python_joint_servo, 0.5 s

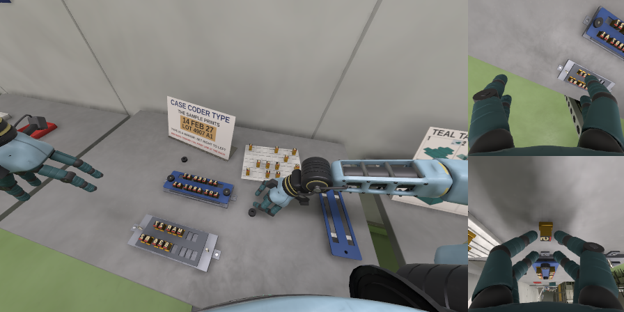R joints 99 75 -123 138 -106 43 90, 360 -148 36, 20 44 -87, -91 42 0, 24, tips 19 -20 131, 19 20 131, -19 20 131, -19 -20 131. L joints 122 80 -100 117 -75 106 -51, 382 340 236, 0 0 -100, 0 -100 0, 112, tips 19 66 131, 19 -66 131, -19 -66 131, -19 66 131. Torso joints 701. Base. Camera 131 -13 540, 66 -11 -74, -17 -99 0
right.servo_j([1.728, 1.305, -2.141, 2.403, -1.859, 0.754, 1.563])
right.gripper.move(0.024)
right.move_thumb(0.019, -0.020, 0.131)
right.move_index(0.019, 0.020, 0.131)
right.move_middle(-0.019, 0.020, 0.131)
right.move_ring(-0.019, -0.020, 0.131)
left.servo_j([2.130, 1.392, -1.753, 2.043, -1.311, 1.852, -0.892])
left.gripper.move(0.112)
left.move_thumb(0.019, 0.066, 0.131)
left.move_index(0.019, -0.066, 0.131)
left.move_middle(-0.019, -0.066, 0.131)
left.move_ring(-0.019, 0.066, 0.131)
torso.move(0.701)
base.move(0.000, 0.000, 0.000)

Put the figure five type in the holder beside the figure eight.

right.gripper.move(0.008)
right.move_thumb(0.019, -0.011, 0.131)
right.move_index(0.019, 0.012, 0.131)
right.move_middle(-0.019, 0.013, 0.131)
right.move_ring(-0.019, -0.011, 0.131)
